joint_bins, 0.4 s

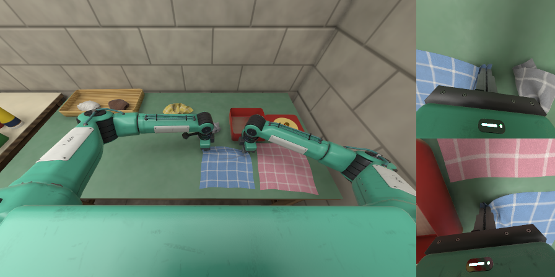R joints 48 42 -70 108 58 -88 -32, 508 -194 13, 1 0 -100, -100 -3 -1, 3. L joints 69 20 -97 95 69 -79 -10, 522 15 13, 0 0 -100, 100 3 0, 2. Torso joints 680. Base. Head 0 54. Camera 127 0 660, 58 0 -81, 0 -100 0

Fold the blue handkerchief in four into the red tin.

130 132 132 141 132 119 141 0 133 131 131 144 131 120 132 0 128 128 128 128 128 128
